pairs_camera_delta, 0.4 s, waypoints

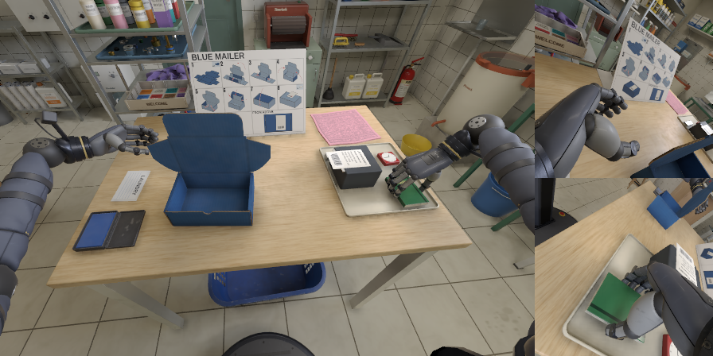R 419 39 649, 0 67 74, -98 13 -12, 70, tips 15 3 125, 21 88 126, 4 88 125, -13 88 121, -27 85 109. L -343 -101 630, 94 23 25, -1 74 -67, 56, tips 15 -11 124, 21 -82 126, 4 -82 125, -13 -82 122, -27 -85 109. Base. Camera 533, 0 -67 -74

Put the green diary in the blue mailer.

R: position x=-11 y=-54 z=-65 rotation rx=+0.2 ry=+0.4 rz=+0.4 grip=-15 thumb thumb_x=+1 thumb_y=+15 thumb_z=+0 index index_x=+0 index_y=-8 index_z=+0 middle middle_x=+0 middle_y=-6 middle_z=-1 ring ring_x=+0 ring_y=-2 ring_z=+0 little little_x=+0 little_y=+1 little_z=+0 | L: position x=+0 y=+0 z=-1 grip=+1 thumb thumb_x=+0 thumb_y=+0 thumb_z=+0 index index_x=+0 index_y=+0 index_z=+0 middle middle_x=+0 middle_y=+0 middle_z=+0 ring ring_x=+0 ring_y=+0 ring_z=+0 little little_x=+0 little_y=+0 little_z=+0 | base forward=+0 left=+0 turn_left=+0.0
